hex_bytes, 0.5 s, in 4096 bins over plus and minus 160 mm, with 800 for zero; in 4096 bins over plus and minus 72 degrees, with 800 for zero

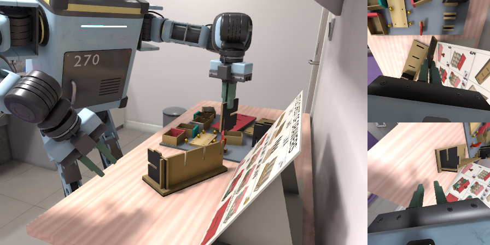R -165 300 561, 44 82 37, 62 -57 53, 26. L 134 220 799, 0 100 0, 78 0 -63, 5. Base. Camera 426, 1 33 94, 100 -3 0

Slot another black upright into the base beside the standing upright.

800800800800800800C2945B6AD73A7F680B3DAFF3800800800
